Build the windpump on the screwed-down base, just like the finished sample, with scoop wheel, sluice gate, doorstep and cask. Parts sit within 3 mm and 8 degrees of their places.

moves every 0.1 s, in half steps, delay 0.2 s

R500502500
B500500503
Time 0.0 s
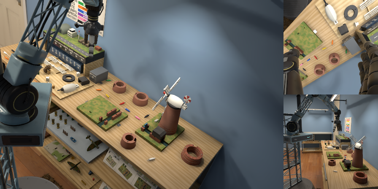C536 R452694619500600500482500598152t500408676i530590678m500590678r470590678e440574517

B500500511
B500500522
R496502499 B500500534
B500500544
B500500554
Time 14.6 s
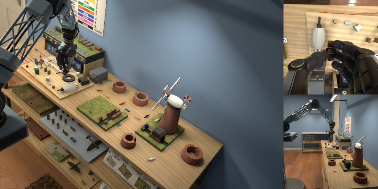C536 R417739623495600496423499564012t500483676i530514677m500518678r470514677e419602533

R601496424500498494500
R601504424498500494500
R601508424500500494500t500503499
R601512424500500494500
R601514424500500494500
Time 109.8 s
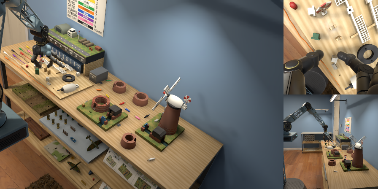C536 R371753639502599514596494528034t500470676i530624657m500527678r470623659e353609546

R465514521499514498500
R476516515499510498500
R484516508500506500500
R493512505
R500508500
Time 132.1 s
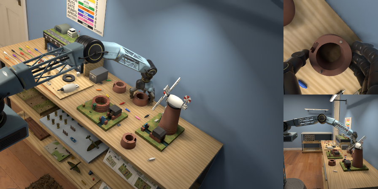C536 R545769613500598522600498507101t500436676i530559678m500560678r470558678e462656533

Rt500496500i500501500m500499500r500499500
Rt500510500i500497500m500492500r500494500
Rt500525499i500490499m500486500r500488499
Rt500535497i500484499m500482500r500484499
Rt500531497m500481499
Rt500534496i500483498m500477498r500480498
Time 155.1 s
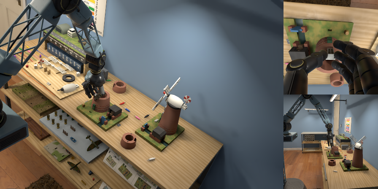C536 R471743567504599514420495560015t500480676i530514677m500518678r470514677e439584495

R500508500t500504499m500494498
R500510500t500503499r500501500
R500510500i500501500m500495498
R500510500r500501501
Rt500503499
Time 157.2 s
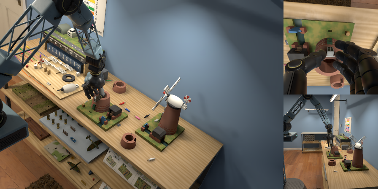C536 R471746567504599514420495560025t500475676i530519677m500523678r470519678e440586497

hold
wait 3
R500500500
R500492500e484482484
R500482500e480476479
R498472501e478472474
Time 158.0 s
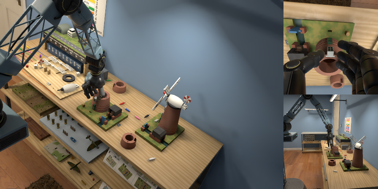C536 R471745567504599514420495560030t500472676i530525678m500526678r470525678e440586497

R500466500e479470469
R500466500e479472469
R500472500e480476473
R500484500e485482480
Re488486485
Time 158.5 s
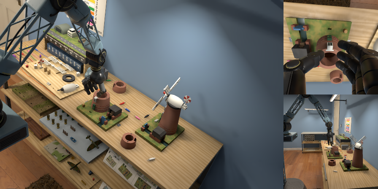C536 R471737567504599514420495560030t500472676i530525678m500526678r470525678e437582493

hold
hold
Rt500497501i500506502m500503501r500506501
Rt500481505i500523504m500518504r500523504
Rt500458506i500556501m500542505r500560500
Rt500442500i500583485m500556500r500577489
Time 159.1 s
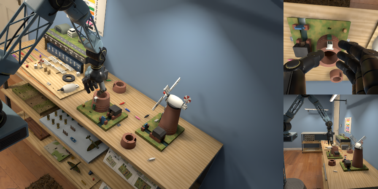C536 R471736567504599514420495560033t500471677i530528679m500527679r470528679e436581492

Rt500451495i500568481m500547495r500569480
Rt500468493m500528494r500545478
Ri500516489r500522485
Ri500512490r500511491
Ri500510492
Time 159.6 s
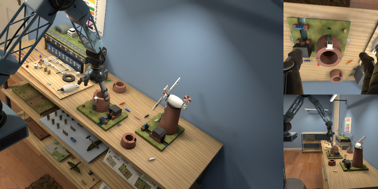C536 R471736567504599514420495560152t500411677i530614666m500588679r470617663e436581492

R496502501t500503499m500497499
R491502505t500507500i500503498m500493500
R483502512t500510500m500490500
R474502517t500510500m500490500
R464502523498500501500t500510499m500490499
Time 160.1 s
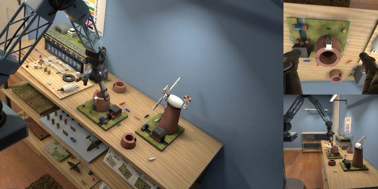C536 R470736568504599514420495560149t500413676i530625656m500585678r470624657e435580492

R453502529t500508499m500490499
R444502534498500501500t500507500m500490500
R440502536499500503500t500506500m500489500
R441502538499502503500t500507500m500489500
R441502538496502501500t500507500m500488500
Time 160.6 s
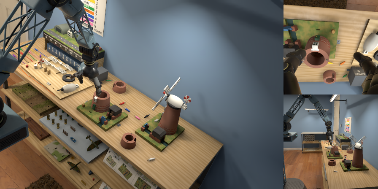C536 R459736575504599513420495560121t500425676i530625657m500569678r470624657e430580497

R439502538t500508500m500488500
R437502539498500501500t500508500m500488500
R440504536499500503500t500509500m500488498
R441504538t500509500m500489493
R441504538498502501500t500509500m500489488
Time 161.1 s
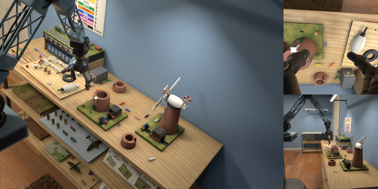C536 R443736584503599511421496561093t500435676i530625657m500551678r470624657e423581505

R439502538496502501500t500509499m500489484
R439506538t500509500m500490489
R441510538t500509497m500490494
R442514535498500501500t500510492m500497498
R440516536t500511487m500497499
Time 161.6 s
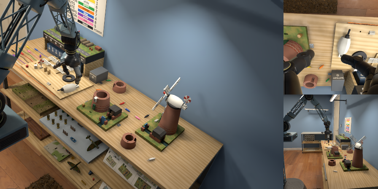C536 R428736594502600508422496562063t500447676i530625657m500533661r470624657e416583512

R443522537497502503500t500511484m500497499
R445526536t500511488m500497500
R446528534t500509493m500497500
R444530534498500501500t500507498
R444532534t500497505i500499501m500496499r500499501
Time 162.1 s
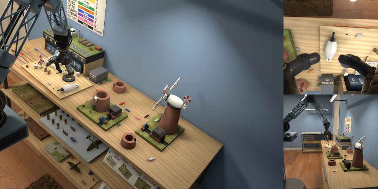C536 R413741603500600506423496563039t500465658i530625657m500528660r470624657e410587522

R448536533498500501500t500501502i500497503m500487495r500496503
R450536532498500501500t500497500i500499500m500501500r500500499
R449538531499502503500t500502498i500501499r500501499
R451542530499502503500t500503498i500502498m500506502
R455546529t500504499m500503501
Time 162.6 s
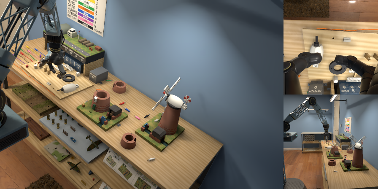C536 R400749612500600504423498563031t500467659i530622659m500521658r470622659e404595532

R458550525498500501500m500501501e473526531
R464550523t500502500e474526528
R472548518
R481542513501500502500
R488534508
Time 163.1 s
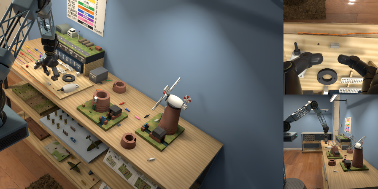C536 R389761618499600502423498564033t500471657i530625657m500526660r470625657e398605542

R493526505
R496516501500500500500
R497510499
hold
hold
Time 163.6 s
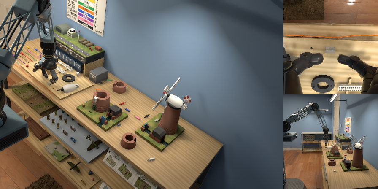C536 R386768620498600502423498564032t500471658i530625657m500526660r470624657e397611547

R502502499
hold
hold
R500506500
R500510500
R500518500
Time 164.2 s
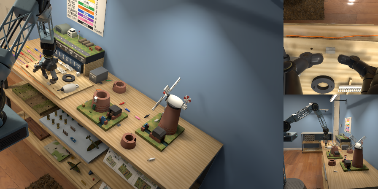C536 R386768620498600502423498564032t500471658i530625657m500526660r470624657e397611547

R500522500
R499524503
R499522503
R501520502
R500514500
